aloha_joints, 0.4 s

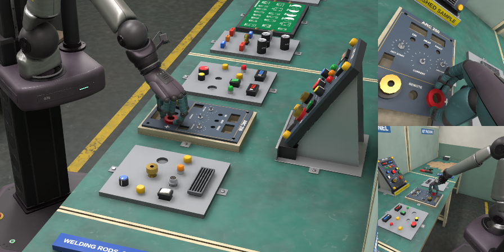R joints -20 19 -4 109 15 19 -19, 526 167 42, -4 -1 -100, 92 38 -4, 30, tips 15 22 124, 24 68 125, 6 67 125, -10 41 60, -21 41 55. Torso joints 520. Base. Camera 1744 -599 870, -71 48 -51, 56 83 0
[-0.353, 0.327, -0.076, 1.897, 0.270, 0.328, -0.328, 0.31, 0.015, 0.022, 0.124, 0.024, 0.068, 0.125, 0.006, 0.067, 0.125, -0.010, 0.041, 0.060, -0.021, 0.041, 0.055, 0.520, 0.000, 0.000, 0.000]

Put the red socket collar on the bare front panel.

[-0.304, 0.307, -0.019, 1.958, 0.318, 0.224, -0.388, 0.16, 0.015, 0.028, 0.123, 0.024, 0.066, 0.125, 0.006, 0.066, 0.125, -0.011, 0.041, 0.060, -0.021, 0.041, 0.055, 0.520, 0.000, 0.000, 0.000]
